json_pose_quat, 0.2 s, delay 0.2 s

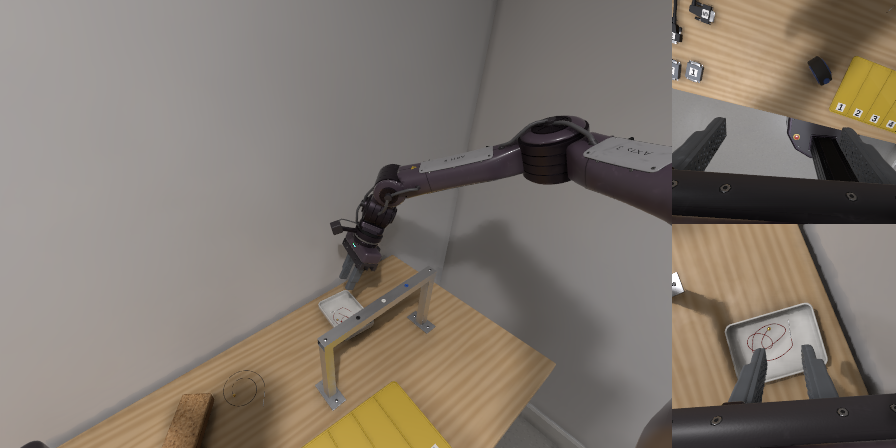R 633 -234 117, 18 36 -92, 89 -46 0, 33. L 424 320 344, 0 0 -100, 0 -100 0, 110. Base. Camera 245 194 671, 59 -60 -55, -73 -68 -4
{"right": {"position": [0.633, -0.234, 0.117], "rotation": [0.106, -0.835, -0.510, -0.175], "gripper": 0.033}, "left": {"position": [0.424, 0.320, 0.344], "rotation": [0.001, 1.000, 0.000, -0.001], "gripper": 0.110}, "base": [0.000, 0.000, 0.000]}

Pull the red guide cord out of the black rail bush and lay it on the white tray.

{"right": {"position": [0.612, -0.257, 0.206], "rotation": [0.076, -0.843, -0.519, -0.118], "gripper": 0.042}}
